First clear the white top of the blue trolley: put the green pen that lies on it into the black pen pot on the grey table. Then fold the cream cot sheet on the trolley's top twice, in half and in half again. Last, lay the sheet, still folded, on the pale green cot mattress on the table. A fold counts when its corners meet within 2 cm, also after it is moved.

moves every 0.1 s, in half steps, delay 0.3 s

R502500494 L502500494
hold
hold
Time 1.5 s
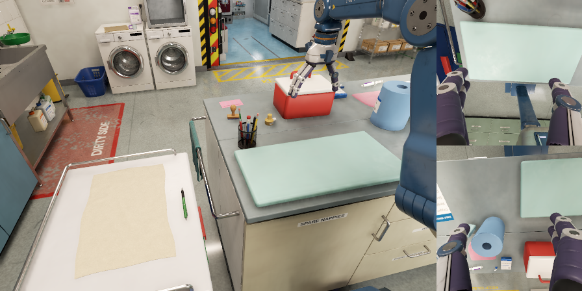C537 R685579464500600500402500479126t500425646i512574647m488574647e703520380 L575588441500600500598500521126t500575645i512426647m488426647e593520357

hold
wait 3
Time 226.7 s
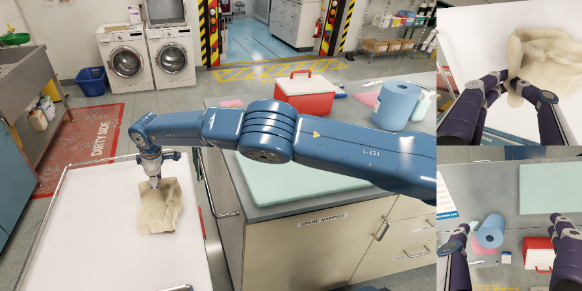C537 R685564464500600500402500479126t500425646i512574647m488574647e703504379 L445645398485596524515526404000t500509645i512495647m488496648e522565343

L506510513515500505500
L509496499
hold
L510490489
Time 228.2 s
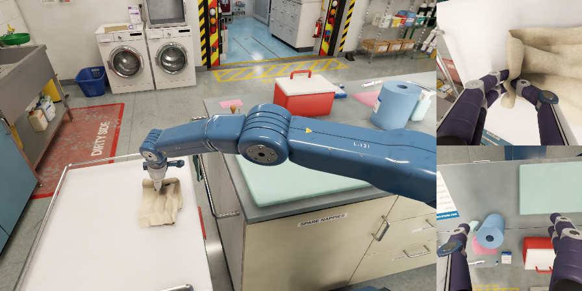C537 R685564464500600500402500479126t500425646i512574647m488574647e703504379 L443654408480591536512539409000t500509645i512495647m488496648e522570347

L501494528531502508500
L500494532529500508500
L501492534521500505500
L502492530513500505500
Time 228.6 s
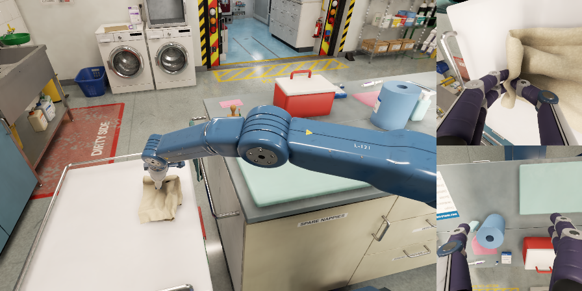C537 R685564464500600500402500479126t500425646i512574647m488574647e703504379 L442654412477585548510551414000t500509645i512495647m488496648e522570346

L509492516
hold
L508490488
hold
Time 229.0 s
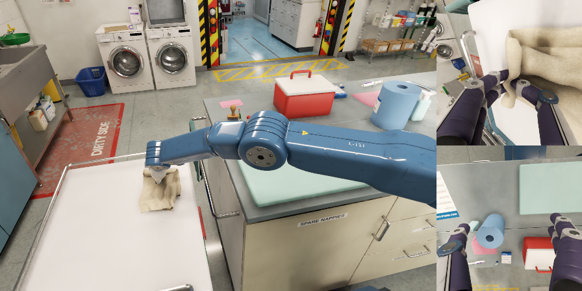C537 R685564464500600500402500479126t500425646i512574647m488574647e703504379 L441654422475577559507562422000t500509645i512495647m488496648e523576351

hold
L509466480489496502500
L512438472477494505500
L513416467473494504500
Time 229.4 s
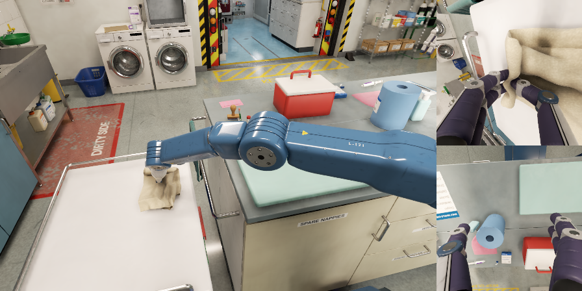C537 R685564464500600500402500479126t500425646i512574647m488574647e703504379 L441654422475577559507562422000t500509645i512495647m488496648e523576351

L514412460472494501500
L512410458475494498500
L510414459482496498500
L510416459486496497500
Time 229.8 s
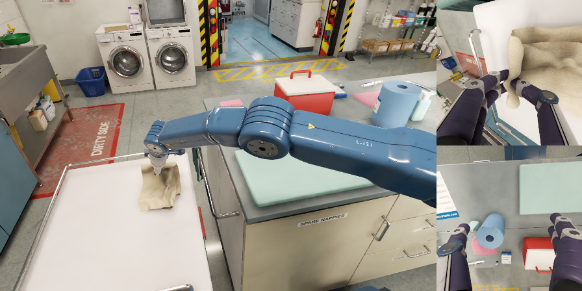C537 R685564464500600500402500479126t500425646i512574647m488574647e703504379 L441643419472584547508551414000t500509645i512495647m488496648e523566347

L510414457491498497500
L510414457
L508416458497498501500
L502420458497494503500
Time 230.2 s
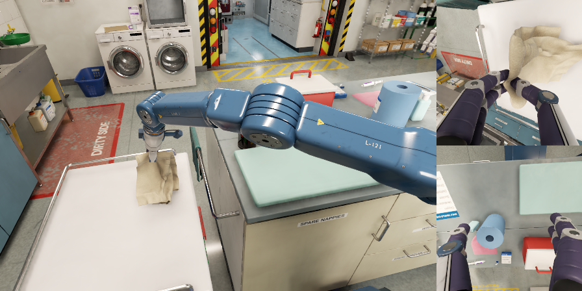C537 R685564464500600500402500479126t500425646i512574647m488574647e703504379 L442626413473589536511540409000t500509645i512495647m488496648e524557342

L495428460496488505500
L481446464498474512500
L467464468500460519500
L457484471509454522500
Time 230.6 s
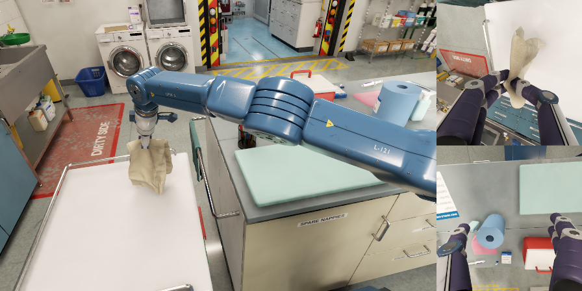C537 R685564464500600500402500479126t500425646i512574647m488574647e703504379 L439607406470590533513538408000t500509645i512495647m488496648e524551336

L452496473518454521500
L450502474528454518500
L451504475535458514500
L454502474540462514500
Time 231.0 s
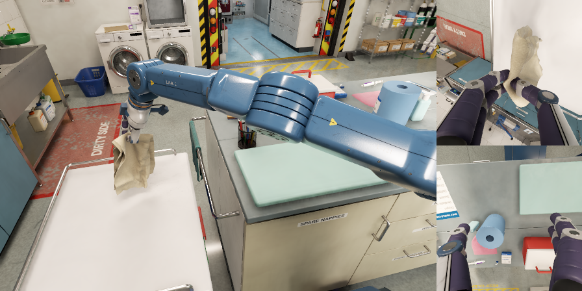C537 R685564464500600500402500479126t500425646i512574647m488574647e703504379 L430603403452584526532544416000t500509645i512495647m488496648e525550335

L454500474542466512500
L456500474545470511500
L459500478545472511500
L467500478540476512500
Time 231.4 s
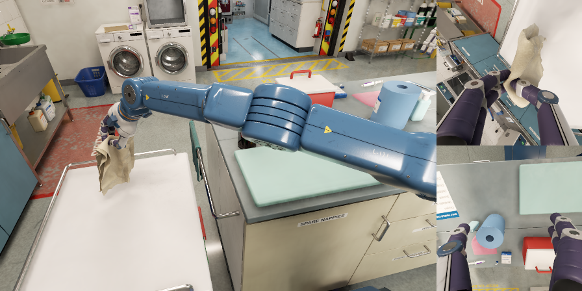C537 R685564464500600500402500479126t500425646i512574647m488574647e703504379 L417603400435571529548567443000t500509645i512495647m488496648e523554334

L479498480532484513500
L495496484518492508500
hold
hold
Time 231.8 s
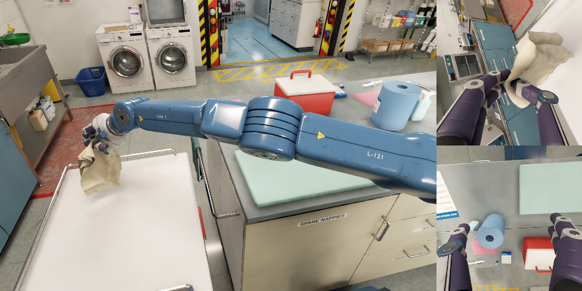C537 R685564464500600500402500479126t500425646i512574647m488574647e703504379 L405604398425555535550583475000t500509645i512496647m488496648e522560336

hold
hold
hold
hold
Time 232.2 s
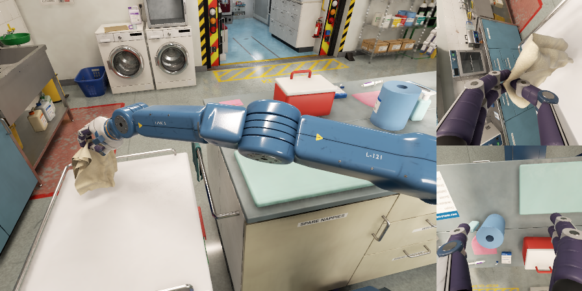C537 R685564464500600500402500479126t500425646i512574647m488574647e703504379 L403604397423552536548586481000t500509645i512496647m488496648e521562336

hold
hold
hold
L517494489
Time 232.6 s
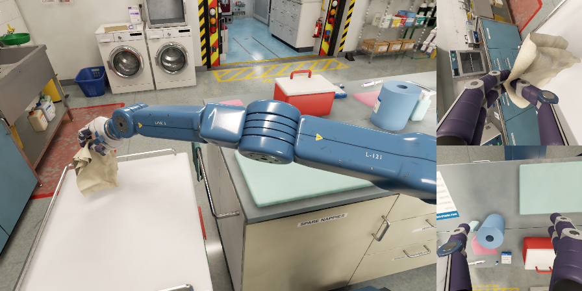C537 R685564464500600500402500479126t500425646i512574647m488574647e703504379 L403604397423552536548585480000t500509645i512496647m488496648e521562336

hold
hold
hold
hold
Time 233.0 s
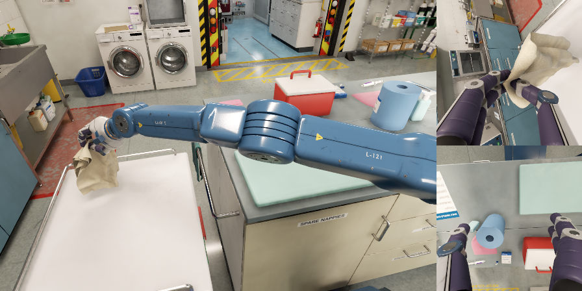C537 R685564464500600500402500479126t500425646i512574647m488574647e703504379 L403604397423552536548585480000t500509645i512496647m488496648e521562336

hold
hold
hold
hold
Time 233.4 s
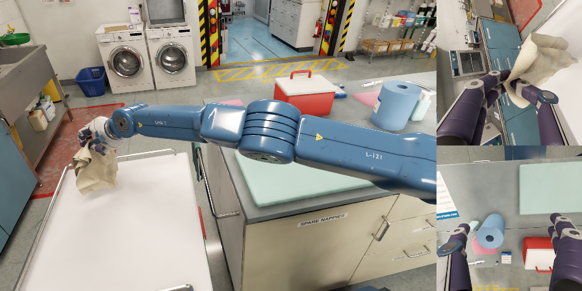C537 R685564464500600500402500479126t500425646i512574647m488574647e703504379 L403604397423552536548585480000t500509645i512496647m488496648e521562336

hold
hold
L527516484496496494500
L539536477488496485500
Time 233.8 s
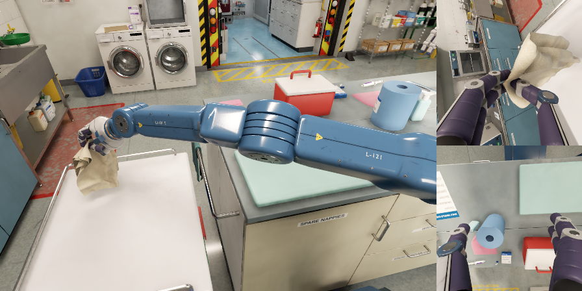C537 R685564464500600500402500479126t500425646i512574647m488574647e703504379 L403604397423552536548585480000t500509645i512496647m488496648e521562336

L552540471485496476500
L562538466483498469500
L567530464484498467500
L570526461484498465500
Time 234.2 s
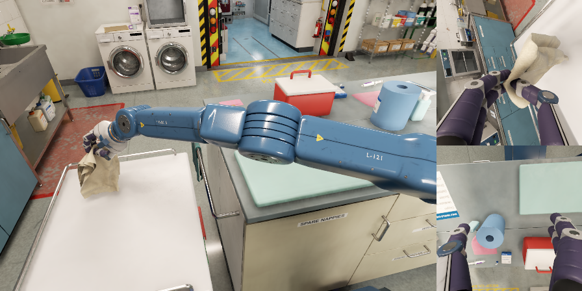C537 R685564464500600500402500479126t500425646i512574647m488574647e703504379 L407610396426559532555580477000t500509645i512496647m488496648e521561335

L570526461486498468500
L570530462487500470500
L568534462487498470500
L563538462487498470500
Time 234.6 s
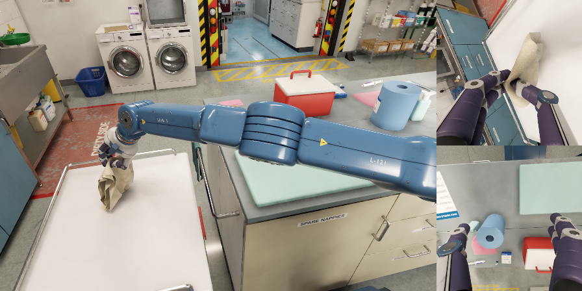C537 R685564464500600500402500479126t500425646i512574647m488574647e703504379 L419618391443579523572562469000t500509645i512496647m488496648e521560332

L561540464488500473500
L558542465491500476500
L558546465493500478500
L556548466492500480500
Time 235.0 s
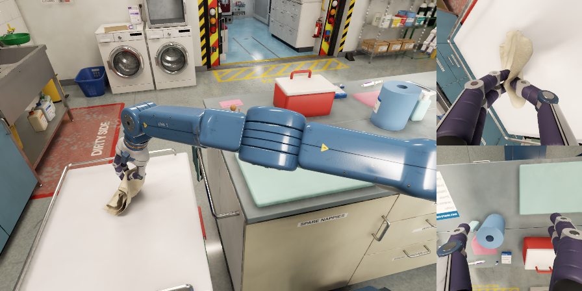C537 R685564464500600500402500479126t500425646i512574647m488574647e703504379 L432629386463592515585540464000t500508645i512496647m488496648e521561329

L551546467492498480500
L551546469492498480500
L551548469491500484500
L553546467487500487500
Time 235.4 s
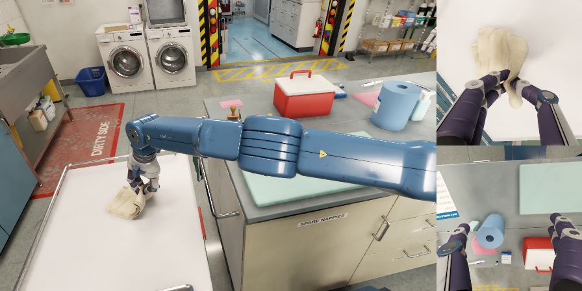C537 R685564464500600500402500479126t500425646i512574647m488574647e703504379 L440639382476597510589526463000t500508645i512496647m488496648e520563328

L551536467486498491500
L549524468485498495500
L536508474
hold
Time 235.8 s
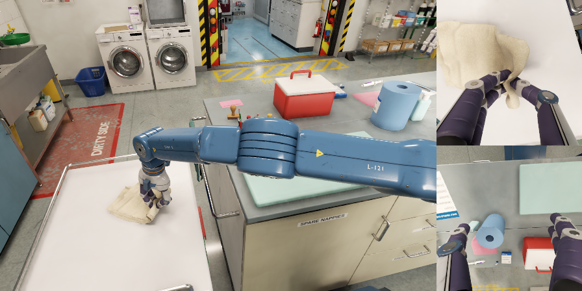C537 R685564464500600500402500479126t500425646i512574647m488574647e703504379 L449651379487599502591513461000t500508645i512496647m488496648e520565329

hold
hold
hold
L498472489504500501500
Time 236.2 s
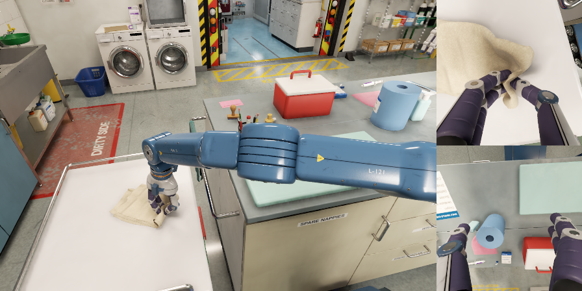C537 R685564464500600500402500479126t500425646i512574647m488574647e703504379 L453654377488599497592510461000t500508645i512496647m488496648e520566327

L485454495508500503500
L477446500511500504500
L476446502511500504500
L473446504510500508500
L473446504509500511500
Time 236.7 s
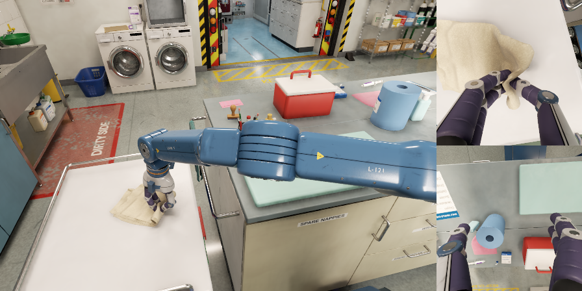C537 R685564464500600500402500479126t500425646i512574647m488574647e703504379 L450650378488599500592511461000t500508645i512496647m488496648e520565328

L473448504508500515500
L473450504506500519500
L473452504506500519500
L473452506508498520500
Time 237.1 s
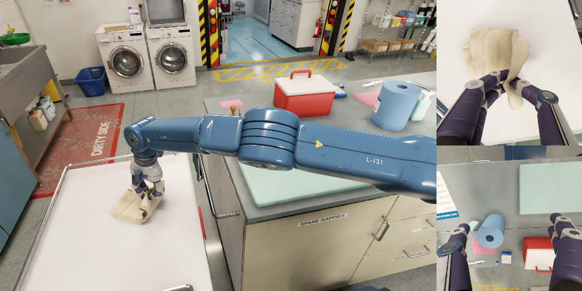C537 R685564464500600500402500479126t500425646i512574647m488574647e703504379 L442641382483598507591519462000t500508645i512496647m488496648e521563333

L471456505511498523500
L468458506513500525500
L466464507516500529500
L466470507516502529500
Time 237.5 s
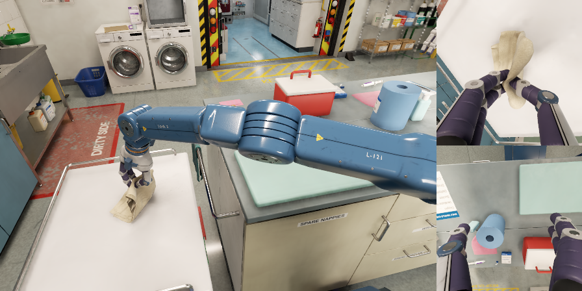C537 R685564464500600500402500479126t500425646i512574647m488574647e703504379 L433631385470595512587533463000t500508645i512496647m488496648e521561336

L468476508516502527500
L471480505513500525500
L488486498
hold
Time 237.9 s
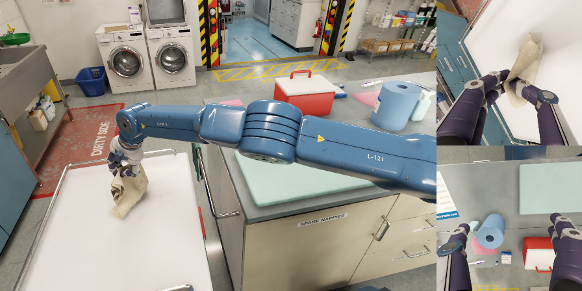C537 R685564464500600500402500479126t500425646i512574647m488574647e703504379 L421624390450584523577555468000t500508645i512496647m488496648e521561335

L514492490501500503500
hold
hold
hold
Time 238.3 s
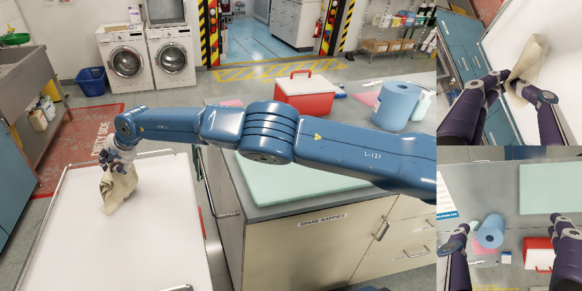C537 R685564464500600500402500479126t500425646i512574647m488574647e703504379 L416622392444578526572562470000t500508645i512496647m488496648e521562336

hold
L517496489
hold
L517494487
